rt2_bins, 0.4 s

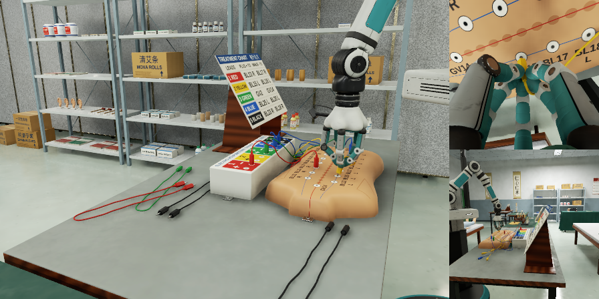R 107 435 101, 0 -1 -100, -50 -87 1, 1, tips 0 -13 143, 12 1 146, 3 6 143, -5 3 143, -9 -5 146. Base. Camera -655 1019 395, 91 -31 -27, -32 -95 -1

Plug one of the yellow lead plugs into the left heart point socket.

0 129 129 120 128 128 128 219 128 128 128 128 128 128 128 128 128 128 128 128 128 128 128 128 128 128
